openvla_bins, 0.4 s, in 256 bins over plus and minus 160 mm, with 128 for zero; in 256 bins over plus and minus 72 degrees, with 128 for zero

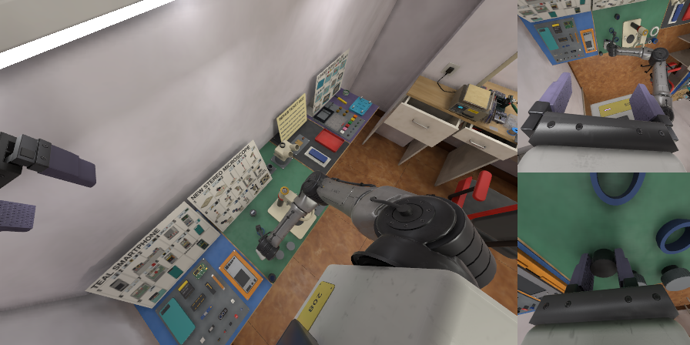R 38 390 868, 0 46 89, 83 -50 26, 36. L -277 30 230, 27 39 88, 82 -57 0, 94. Base. Camera 971, 0 -46 -89

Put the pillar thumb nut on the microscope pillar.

134 79 89 128 127 126 59 128 128 128 128 128 128 255 128 128 128
